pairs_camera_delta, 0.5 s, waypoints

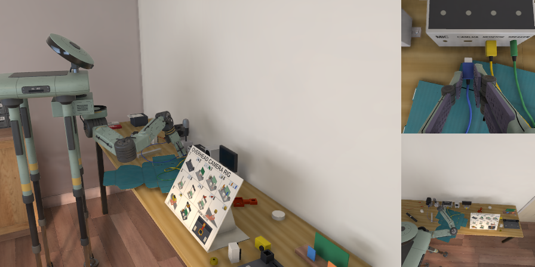R -114 111 2062, 38 81 46, 45 27 -85, 18. Base. Camera 796, 0 -95 -31

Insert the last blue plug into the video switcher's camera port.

position x=+10 y=+0 z=+6 rotation rx=-0.9 ry=-1.0 rz=+1.5 grip=-18 | base forward=+0 left=+0 turn_left=+0.0
